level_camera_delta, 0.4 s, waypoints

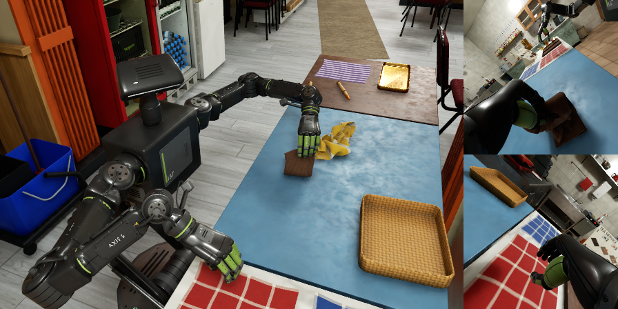R -38 725 569, 16 99 -5, 94 -17 -30, 34, tips 15 22 124, 21 71 125, 4 71 125, -12 72 121, -27 74 109. L 232 783 1107, -8 93 -36, 19 37 91, 11, tips 16 -30 126, 21 -57 127, 3 -55 126, -13 -49 122, -27 -49 109. Base. Camera 1661, -1 58 82, 100 3 0

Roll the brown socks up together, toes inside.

R500500500500500500499t500500500i500500500m500500500r500500500l500500500 L504528519473494505489t500493499i499506498m500503499r500501499l500500500 B500500500
